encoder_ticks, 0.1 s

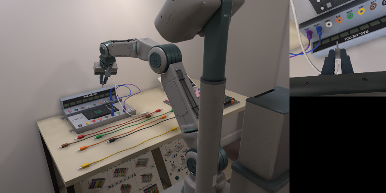R joints -3 27 7 71 -9 51 28, 730 72 171, 53 1 -85, 23 96 15, 11. Torso joints 295. Base. Camera -393 517 570, 78 -49 -39, -55 -84 -5
2018,2354,2132,2850,1941,2632,2364,11,295,0,0,2048

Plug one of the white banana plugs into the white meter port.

2022,2334,2125,2965,1897,2471,2321,0,295,0,0,2048
